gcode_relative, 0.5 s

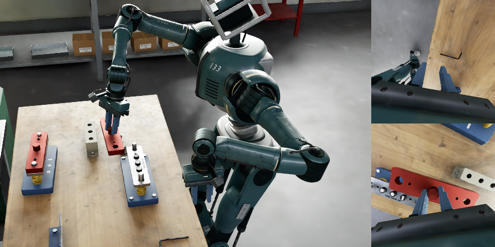R 478 -16 161, 18 9 -98, 47 -88 1, 24. L 297 428 167, -1 -1 -100, 99 -11 -1, 32. Base. Camera 703 1416 1154, -28 -78 -56, -95 32 2

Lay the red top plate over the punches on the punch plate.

T1 G91 G1 X-48.0 Y95.8 Z13.1 A0.3 B0.0 C-2.8 S0.0
